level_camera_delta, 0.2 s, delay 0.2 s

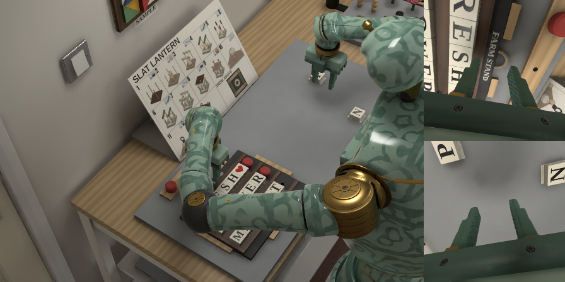R 259 1344 1351, 0 100 2, 82 1 -57, 44. L -81 1383 1054, 1 100 0, -81 1 58, 42. Base. Camera 1457, -4 76 64, 100 5 0

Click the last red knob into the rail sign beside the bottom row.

R500500500 L408500487500500501500
